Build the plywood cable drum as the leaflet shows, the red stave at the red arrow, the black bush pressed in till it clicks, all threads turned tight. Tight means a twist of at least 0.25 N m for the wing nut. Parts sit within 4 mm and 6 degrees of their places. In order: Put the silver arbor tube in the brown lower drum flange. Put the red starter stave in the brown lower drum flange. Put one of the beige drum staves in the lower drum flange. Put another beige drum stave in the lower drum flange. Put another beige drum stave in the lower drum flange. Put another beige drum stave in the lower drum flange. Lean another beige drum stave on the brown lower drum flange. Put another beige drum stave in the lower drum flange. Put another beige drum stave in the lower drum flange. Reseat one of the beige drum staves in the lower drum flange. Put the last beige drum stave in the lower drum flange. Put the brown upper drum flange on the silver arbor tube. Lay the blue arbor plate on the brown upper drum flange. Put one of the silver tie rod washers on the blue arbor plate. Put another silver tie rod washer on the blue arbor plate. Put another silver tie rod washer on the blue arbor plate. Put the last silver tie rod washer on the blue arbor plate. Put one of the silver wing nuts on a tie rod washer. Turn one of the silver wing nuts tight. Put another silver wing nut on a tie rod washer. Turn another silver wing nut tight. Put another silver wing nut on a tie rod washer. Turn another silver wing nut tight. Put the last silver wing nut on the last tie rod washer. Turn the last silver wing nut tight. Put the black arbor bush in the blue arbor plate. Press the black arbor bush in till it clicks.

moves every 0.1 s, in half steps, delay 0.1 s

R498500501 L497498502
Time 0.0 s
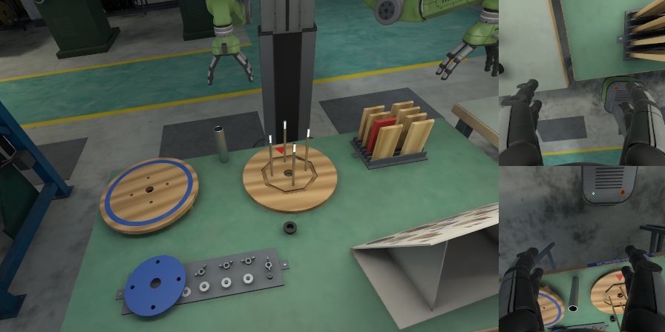C543 R472612487500600500600500498126t518426647i518574647m482574647r482426647e482577558 L663612464500600500400500502126t518574647i518426647m482426647r482574647e617576520

B501498502
B505491507
B511482515
L494496499 B517473522
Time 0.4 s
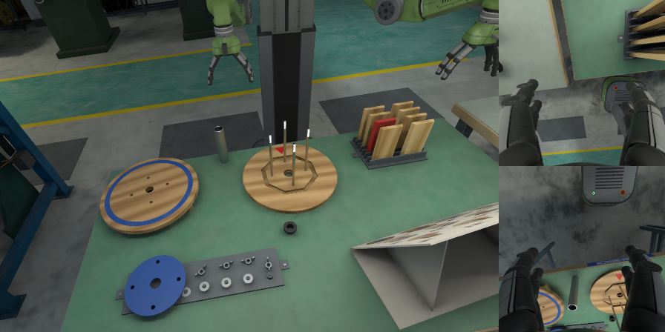C543 R472611484499600500600501500126t518426647i518574647m482574647r482426647e479577555 L662613465499600500400499500126t518574647i518426647m482426647r482574647e615576520

B522465529
B527457534
B531451539
R498500501 B535447544
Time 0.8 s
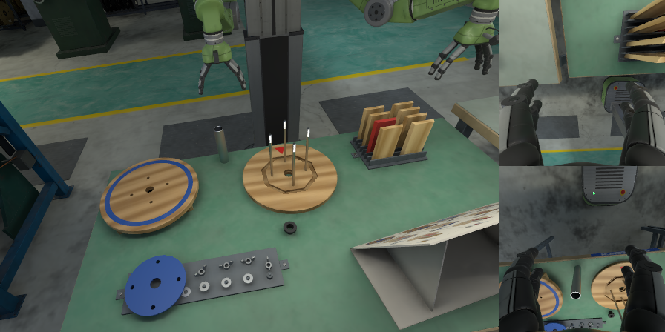C543 R463612468500600500600500510126t518426647i518574647m482574647r482426647e465577539 L655612467500600500400500491126t518574647i518426647m482426647r482574647e603576517

B537444547
B538442549
B538441549
B538442548
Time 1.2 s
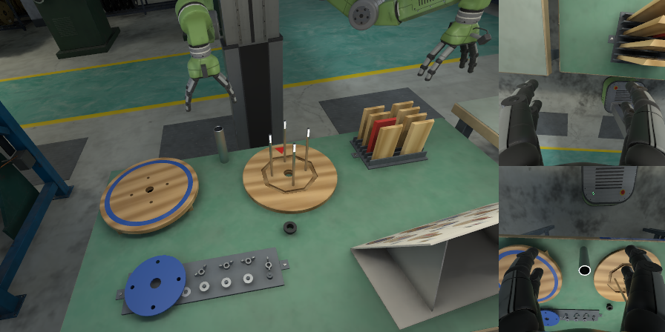C543 R457612443500600500597500524126t518426647i518574647m482574647r482426647e448577514 L647612469500600500403500477126t518574647i518426647m482426647r482574647e588575512

B537444546
B534448544
B530453539
B526459534
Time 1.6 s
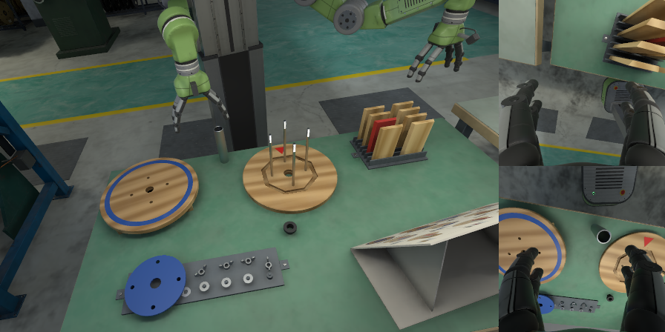C543 R452612419500600500593500536126t518426647i518574647m482574647r482426647e436577490 L638612469500600500407500465126t518574647i518426647m482426647r482574647e575576505

B522466528
B516474522
B511483514
B505492507
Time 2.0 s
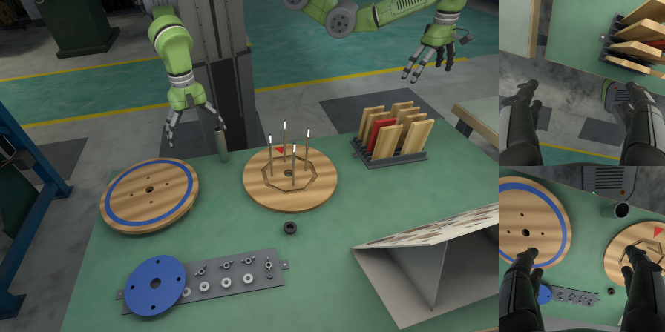C543 R452612407500600500591500542126t518426647i518574647m482574647r482426647e431577477 L634612469500600500409500458126t518574647i518426647m482426647r482574647e568576501

hold
L502500506
hold
hold
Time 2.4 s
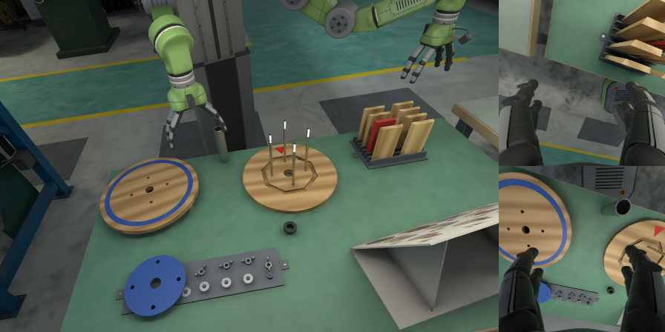C543 R453612408500600500591500542126t518426647i518574647m482574647r482426647e430577476 L634612471500600500409500458126t518574647i518426647m482426647r482574647e568576501

hold
hold
hold
hold
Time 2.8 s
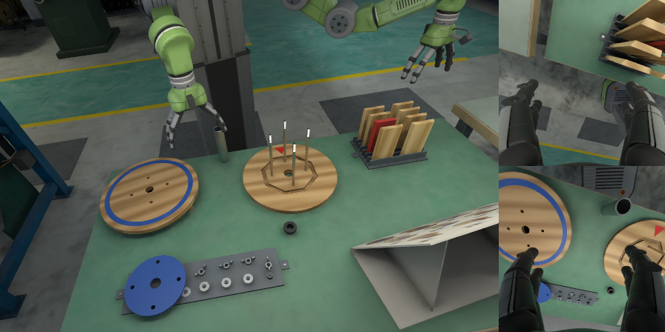C543 R453612407500600500591500542126t518426647i518574647m482574647r482426647e430577476 L634612470500600500409500458126t518574647i518426647m482426647r482574647e568576501

hold
R501498494t500504500i500496500m500496500r500504500 Lt500495500i500505500m500505500r500495500
R504500485t500510500i500490500m500490500r500510500 Lt500490500i500510500m500510500r500490500
R505500474t500512500i500489500m500489500r500511500e509494476 Lt500488500i500512500m500512500r500488500
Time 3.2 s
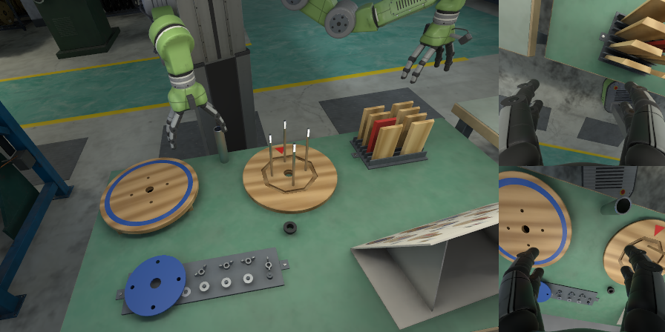C543 R453612406500600500591500542121t518431647i518569647m482569647r482431647e431577474 L634612470500600500409500458120t518569647i518432647m482432647r482568647e568576501

R507500470t500510500i500489500m500489500r500511500e509490473 Lt500490500i500511500m500511500r500489500
R507498470t500507500i500489500m500489500r500511500e509490473 Lt500493500i500511500m500511500r500489500
R506500475t500505500i500489500m500489500r500511500e507494477 Lt500495500i500511500m500511500r500489500
R510498483t500505500i500489500m500489500r500511500e507494482 Lt500495500i500511500m500511500r500489500e500502500
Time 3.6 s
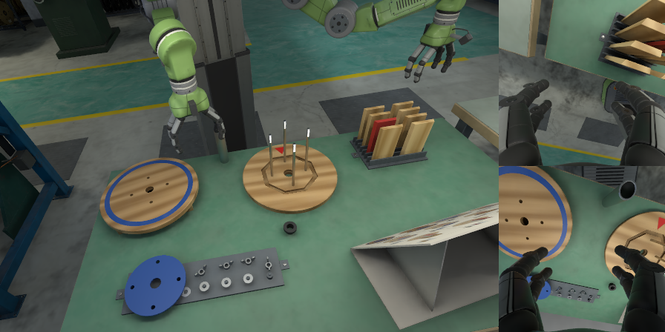C543 R455612399500600501591500542095t518443647i518554647m482554647r482446647e433575469 L634612470500600500409500458095t518557647i518446647m482446647r482554647e568575501

R514500492499498498500t500506500i500489500m500489500r500511500e506496488 Lt500494500i500511500m500511500r500489500
R518500504500494500500t500507500i500489500m500489500r500511500 Lt500493500i500511500m500511500r500489500
R520500513500492500500t500508500i500489500m500489500r500511500 Lt500492500i500511500m500511500r500489500
R519502526499490498500t500509500i500489500m500489500r500511500 Lt500491500i500512500m500512500r500488500
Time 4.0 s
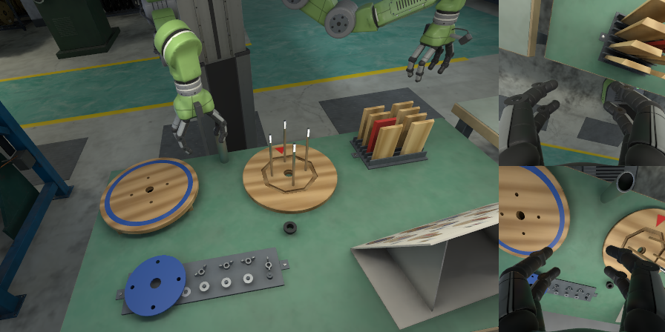C543 R459612399500600501589500545074t518451647i518541647m482541647r482459647e434574468 L634612470500600500409500458073t518549647i518459647m482459647r482541647e568575501

R517504535499486498500t500509500i500488500m500488500r500512500 Lt500491500i500512500m500512500r500488500
R514504545500482500500t500509500i500488500m500488500r500512500 Lt500491500i500512500m500512500r500488500
R510504553500480500500t500510500i500489500m500489500r500511500 Lt500490500i500513500m500513500r500487500
R506506561500478500500t500512499i500494499m500494499r500506499 Lt500488500i500513500m500513500r500487500
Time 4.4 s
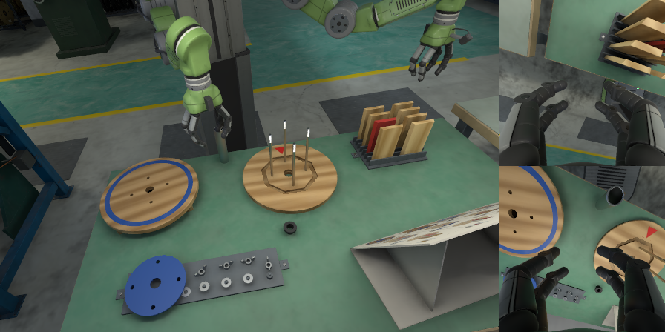C543 R463613408500600500583501556048t518463647i518527647m482527647r482473647e432575474 L634612470500600500409500458047t518537647i518474647m482474647r482526647e568575501

R504506565502478499500t500512499i500496499m500496499r500504499 Lt500488500i500506500m500506500r500494500
R501506564502478499500t500503499i500493498m500493498r500507498 Lt500487500i500506500m500506500r500494500
R499506561502478499500t500513496i500477492m500477492r500523492 Lt500490499i500502499m500502499r500498499
R497506555501480502500t500504501i500500501m500500501r500500501 Lt500491497i500516495m500516495r500484495
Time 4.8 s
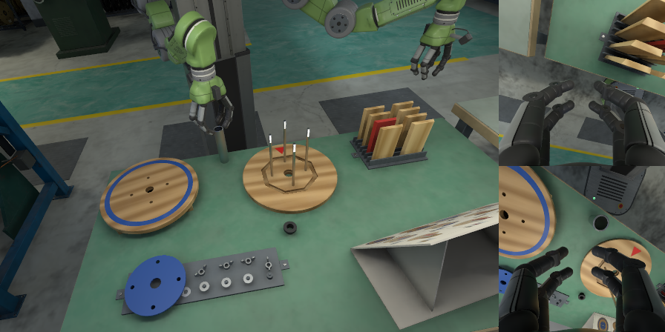C543 R464614421500600499573500569026t518474645i518517644m482517644r482483644e427576485 L634612470500600500409500458023t518521647i518482647m482482647r482518647e568575501

R497504550501482502500t500502501 Lt500498500i500502500m500502500r500498500
R498504544502484499500t500498502 Lt500497499i500504499m500504499r500496499
R497504540502486499500i500505501m500505501r500495501 Lt500487495i500515493m500515493r500485493
R497504532502490499500 Lt500500501i500497501m500497501r500503501
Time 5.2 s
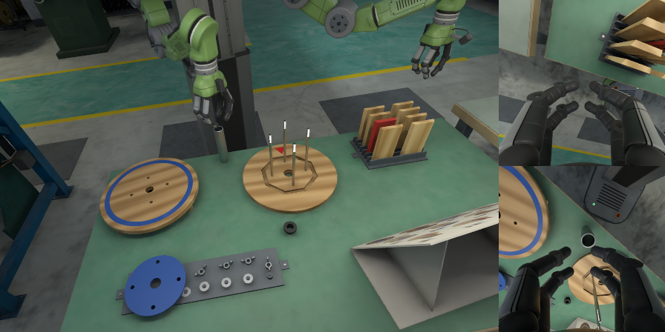C543 R464615431500600500564500577029t518477647i518522647m482522647r482478647e422576491 L634612470500600500409500458006t518514644i518492644m482492644r482508644e568575501

R497502525500492500500 Lt500503502i500492503m500492503r500508503
R497502520500494500500
R498502517500494500500
hold
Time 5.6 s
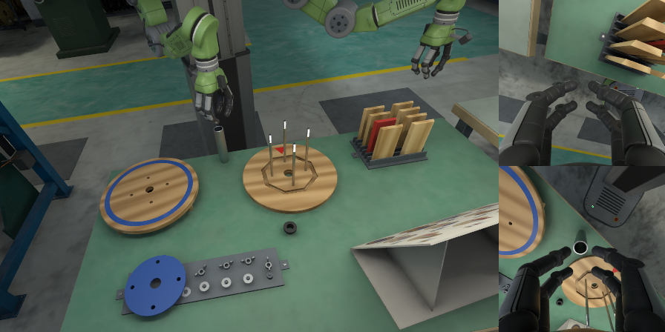C543 R464616435500600499560501580030t518477647i518523647m482523647r482477647e419576494 L634612470500600500409500458016t518517646i518484647m482484647r482516647e568575501

R498500507502498499500
hold
hold
hold
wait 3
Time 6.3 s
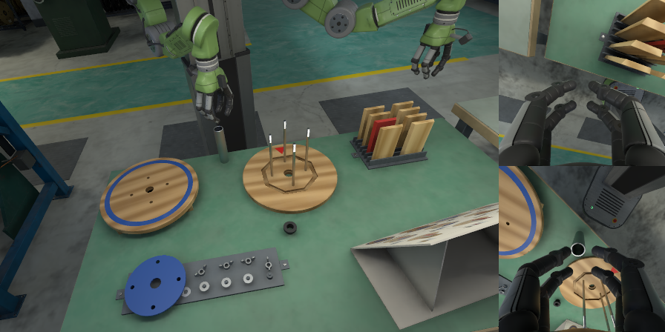C543 R464616436500600500559500580030t518477647i518523647m482523647r482477647e419576494 L634612470500600500409500458016t518517646i518484647m482484647r482516647e568575501

hold
R494500502 L496496501
hold
L496496501
hold
L496498501
R497500500
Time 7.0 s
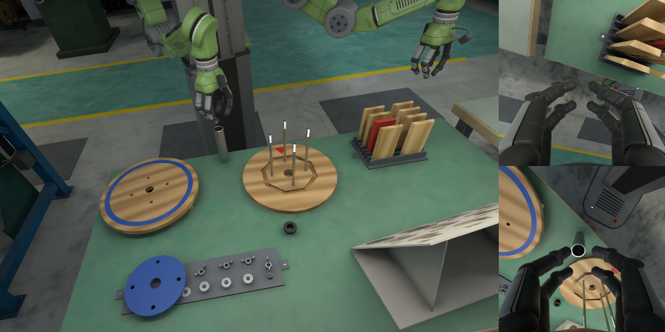C543 R464616436500600500559500580030t518477647i518523647m482523647r482477647e419576495 L634612470500600500409500458016t518517646i518484647m482484647r482516647e568575501

R496514498
R495530496
R494540495
R492542493
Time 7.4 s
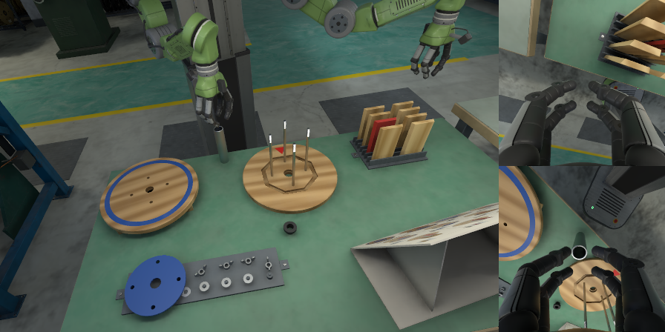C543 R463621435500600500559500580030t518477647i518523647m482523647r482477647e419579495 L634612470500600500409500458016t518517646i518484647m482484647r482516647e568575501

R494540495
R496534498
R497530502
R498524501
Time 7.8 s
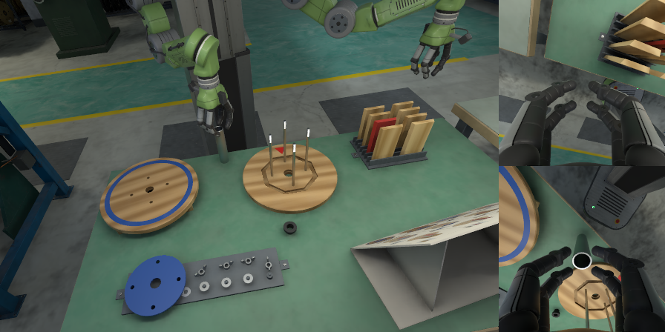C543 R463629434500600500559500580030t518477647i518523647m482523647r482477647e419583496 L634612470500600500409500458016t518517646i518484647m482484647r482516647e568575501

R497514502
hold
hold
R497500500
Rt500503500i500497500m500497500r500503500
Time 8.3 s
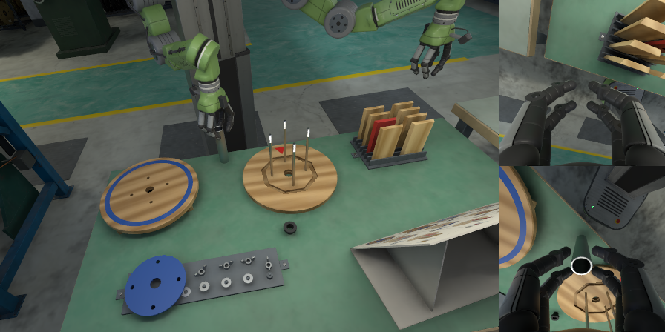C543 R463631434500600500559500580030t518477647i518523647m482523647r482477647e419584496 L634612470500600500409500458016t518517646i518484647m482484647r482516647e568575501

Rt500505500i500495500m500495500r500505500
Rt500505500i500495500m500495500r500505500
Rt500505500i500495500m500495500r500505500
Rt500505500i500495500m500495500r500505500
Rt500505500i500495500m500495500r500505500
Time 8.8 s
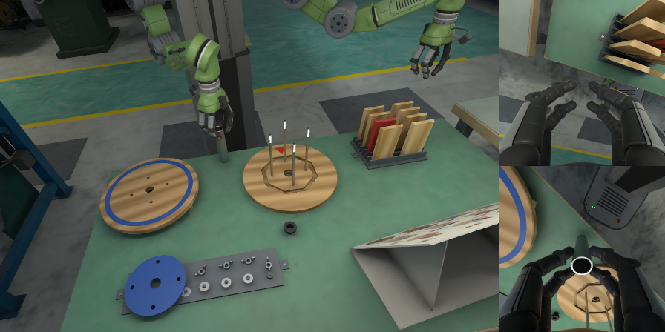C543 R463631434500600500559500580017t518484647i518517647m482517647r482483647e419584496 L634612470500600500409500458016t518517646i518484647m482484647r482516647e568575501

Rt500505500i500495500m500495500r500505500
Rt500505500i500494500m500494500r500505500
Rt500499500i500499500m500499500r500503500
Rt500505497i500492496m500492496r500508496
Rt500510495i500485493m500485493r500515493
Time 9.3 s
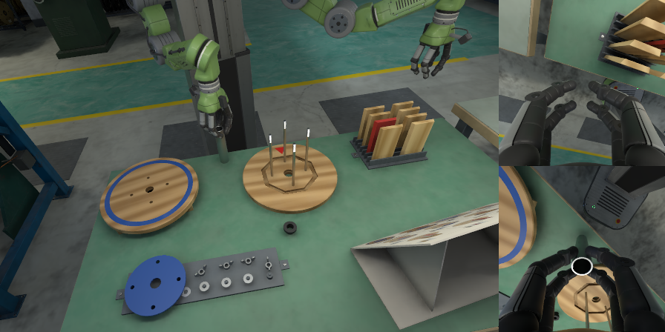C543 R463631434500600500559500580010t519487647i518513647m482513647r482487647e419584496 L634612470500600500409500458016t518517646i518484647m482484647r482516647e568575501

Rm500486494r500514494
R498494501m500488495r500512495
R498478501
R500462500
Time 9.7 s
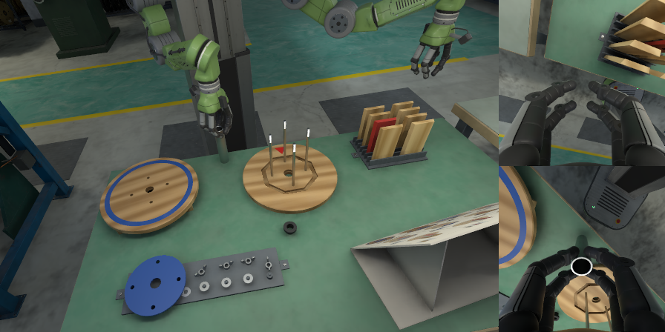C543 R463631434500600500559500580005t519489646i518511646m482510646r482490646e419583496 L634612470500600500409500458016t518517646i518484647m482484647r482516647e568575501

R510450497500500500500i500488495
R526446491t499510496i500486493m500487494r500514493
R553450480t499511495i500484492m500485493r500516492
R577460469t499512494i500482491m500484492r500517491e548476434 Le500502500
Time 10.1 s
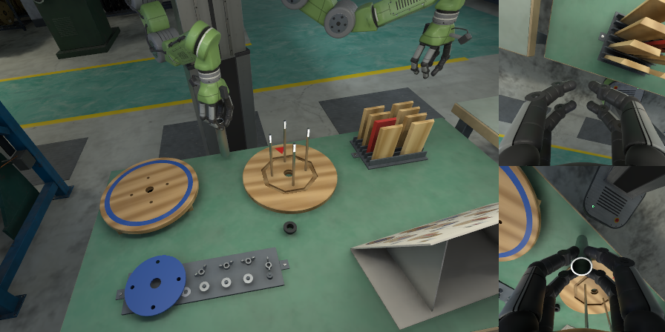C543 R467620433500600500559500580005t519490646i518511646m482510646r482490646e423579489 L634612470500600500409500458016t518517646i518484647m482484647r482516647e568575501

R598468461m500483492r500517492
R607470456t499511495
R612474455
R612478455
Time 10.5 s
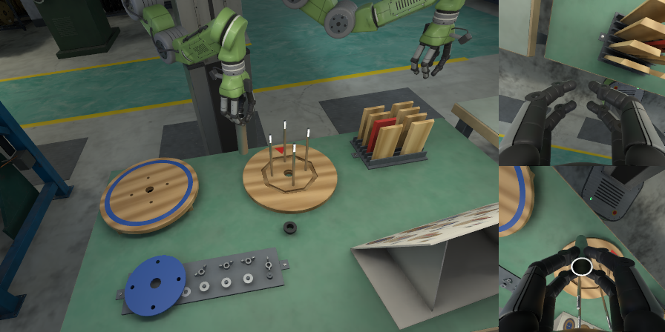C543 R488614424499600500559500581004t519490645i518510646m482509645r482490645e438575473 L634612470500600500409500458016t518517646i518484647m482484647r482516647e568576501

R606484455
R596492455
R579504458
R561516464
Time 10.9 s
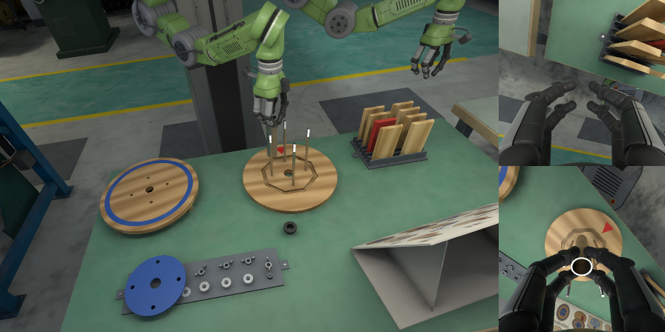C543 R510613414499600501559500581004t519490645i518510646m482509645r482490645e455573460 L634612470500600500409500458016t518517646i518484647m482484647r482516647e568576501

R535524476
R516526488
R502520496
R497510500
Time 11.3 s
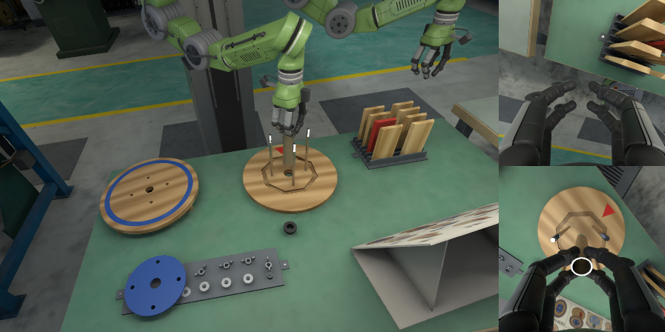C543 R517618410499600501559500581004t519490645i518510646m482509645r482490645e459575457 L634612470500600500409500458016t518517646i518484647m482484647r482516647e568576501

hold
hold
hold
hold
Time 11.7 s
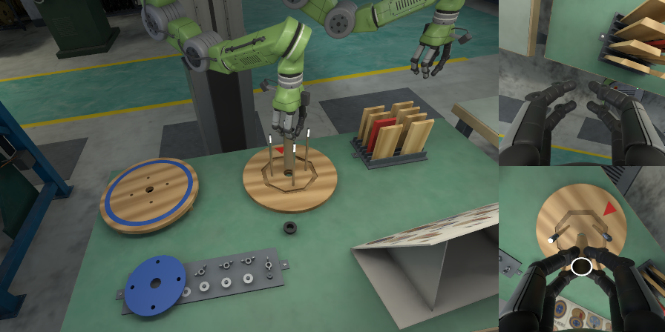C543 R517619410500600500559500580004t519490645i518510646m482509645r482490645e459575457 L634612470500600500409500458016t518517646i518484647m482484647r482516647e568576501

hold
R491510492508500494500
R487522482518500487500
R483530478521500484500
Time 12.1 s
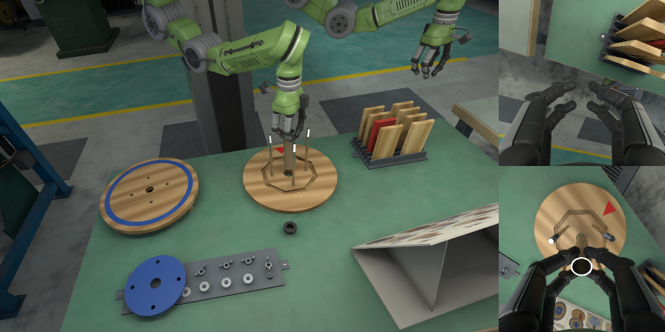C543 R516622408504600506559493580004t519490645i518510646m482509645r482490645e458577455 L634612470500600500409500458016t518517646i518484647m482484647r482516647e568576501

R484528482519500486500i501482492m501484493r501517492
R489520488513500490500
R493512498
R495504496
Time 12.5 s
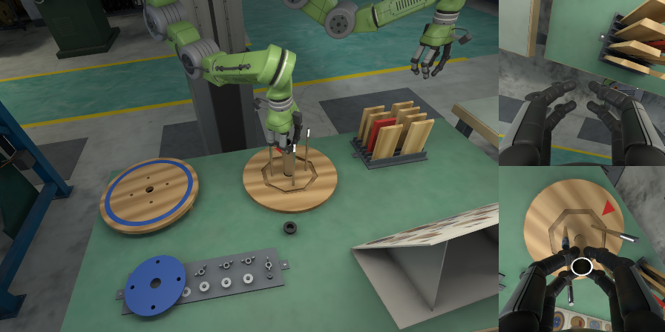C543 R514627405511598516558481579004t519490645i518510646m482509646r482490645e456578452 L634612470500600500409500458016t518517646i518484647m482484647r482516647e568576501

R491500494i501482491m501484492r501517492
R490498490
R491498494498500501500i501482491m501484492r501517492
R500500507490500507500i501482491m501484492r501517492
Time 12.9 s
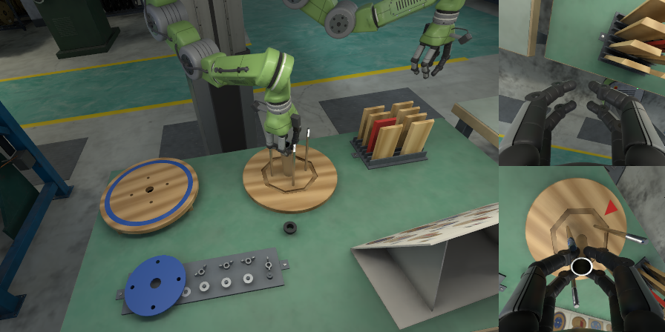C543 R513627404510598515558481579004t519490645i518510646m482509646r482490645e456578451 L634612470500600500409500458016t518517646i518484647m482484647r482516647e568576501

R511502522483500510500i501483492m501484493r501517493
R517504530478500514500i501483492m501485493r501517492
R519504531479500516500i501483492m501485493r501517492
R513502520487500510500i501483492m501485493r501517492
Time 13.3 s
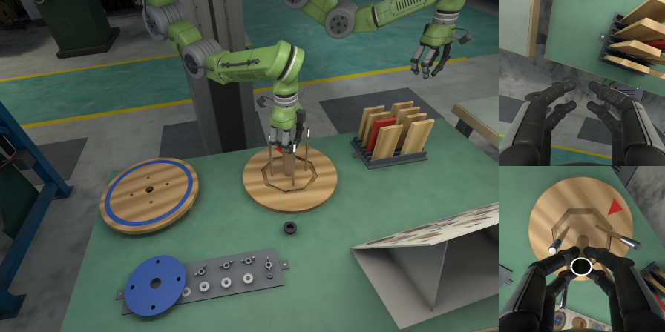C543 R517629409501600502559498581004t519490646i518510646m482509646r482490646e458580457 L634612470500600500409500458016t518517646i518484647m482484647r482516647e568576501

Ri501483492m501485493r501517492
Ri501483492m501485493r501517492
Ri502483492m502485493r502517492
R496500501t499509496i501487494m501488494r501513494
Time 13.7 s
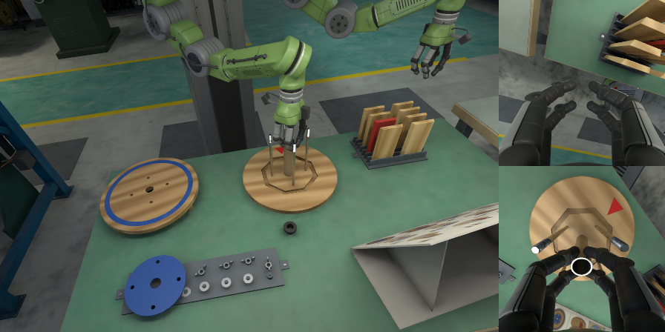C543 R517629409499600500559500580004t519490646i518510646m482509646r482490646e459580457 L634612470500600500409500458016t518517646i518484647m482484647r482516647e568576501

Rt500503499i500495498m500496498r500505498
Rt500499500i500501500m500501500r500499500
Rt500499500i500501500m500501500r500499500
Rt500498500i500501500m500501500r500498500
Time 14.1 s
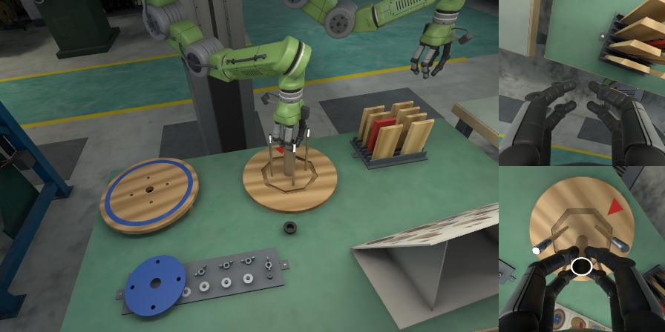C543 R517629409499600500559500581008t520488646i518512646m482511646r482488646e459580457 L634612470500600500409500458016t518517646i518484647m482484647r482516647e568576501

Rt500498500i500502500m500502500r500498500
Rt499494500i500506500m500507500r500494500
Rt499492500i500508500m500509500r500492500
Rt499493500i500508500m500508500r500493500
Rt500497500i500503500m500504500r500496500
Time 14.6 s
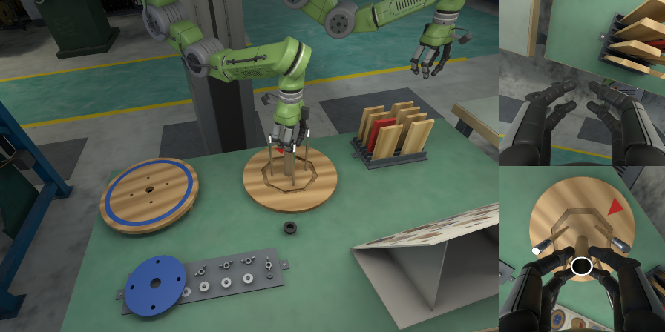C543 R517629409499600500559500581024t519480646i518520646m482519646r482481646e459580457 L634612470500600500409500458016t518517646i518484647m482484647r482516647e568576501

R498494501r500499500 L496498501500502500500
R498478501 L487498492500514500500
R496458501t500501501m500499501 L474500479500528500500
R494438499 L461504465500544500500
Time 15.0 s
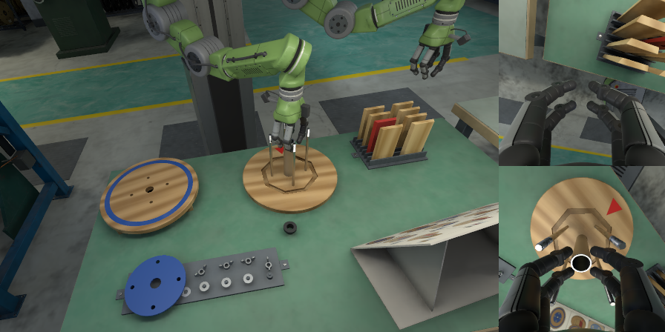C543 R517625409500600500559500581025t519480646i518520646m482521646r482480646e459578457 L632612468500600500406500467016t518517646i518484647m482484647r482516647e566576500

R489426498 L451506455500558500500
R470430493500502500500 L442508446500572500500
R448444487501504502500e493484498 L435508441500578500500e464500482
R417462480501506502500 L433510438500580500500
